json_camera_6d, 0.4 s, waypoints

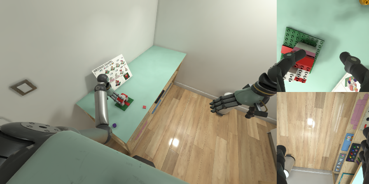R 447 93 448, 0 66 75, -94 -26 22, 126, tips 0 -75 145, 23 74 147, 0 74 147, -23 74 147. L -244 65 821, 2 66 75, -96 -20 19, 58, tips 0 39 145, 23 -98 133, 0 -37 146, -23 -102 130. Base. Head 20 49. Camera 799, 0 -66 -76
{"right": {"position": [0.447, 0.093, 0.448], "rotation": [-0.340, 0.710, -0.617, -0.940, -0.256, 0.224], "gripper": 0.126, "thumb": [0.000, -0.075, 0.145], "index": [0.023, 0.074, 0.147], "middle": [0.000, 0.074, 0.147], "ring": [-0.023, 0.074, 0.147]}, "left": {"position": [-0.244, 0.065, 0.821], "rotation": [-0.274, 0.724, -0.634, -0.962, -0.195, 0.193], "gripper": 0.058, "thumb": [0.000, 0.039, 0.145], "index": [0.023, -0.098, 0.133], "middle": [0.000, -0.037, 0.146], "ring": [-0.023, -0.102, 0.130]}, "base": [0.000, 0.000, 0.000], "head": [0.348, 0.853]}

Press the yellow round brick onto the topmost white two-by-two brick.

{"right": {"position": [0.447, 0.092, 0.449], "rotation": [-0.340, 0.709, -0.618, -0.940, -0.256, 0.224], "gripper": 0.126, "thumb": [0.000, -0.075, 0.145], "index": [0.023, 0.074, 0.147], "middle": [0.000, 0.074, 0.147], "ring": [-0.023, 0.074, 0.147]}, "left": {"position": [-0.363, 0.167, 0.835], "rotation": [0.139, 0.743, -0.655, -0.990, 0.108, -0.087], "gripper": 0.058, "thumb": [0.000, 0.040, 0.145], "index": [0.023, -0.102, 0.129], "middle": [0.000, -0.037, 0.146], "ring": [-0.023, -0.103, 0.129]}, "base": [0.000, 0.000, 0.000], "head": [0.347, 0.853]}
